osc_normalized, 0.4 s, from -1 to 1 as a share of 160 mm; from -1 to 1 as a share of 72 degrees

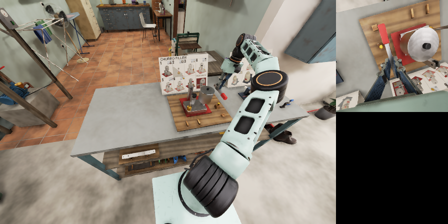R 561 -352 179, -1 16 -99, 1 99 16, 11. Base. Camera -3 120 655, 64 -12 -76, -19 -98 0

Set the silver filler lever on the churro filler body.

[0.038, 0.319, 0.375, -0.051, -0.006, 0.005, 1.00, 0.000, 0.000, 0.000]
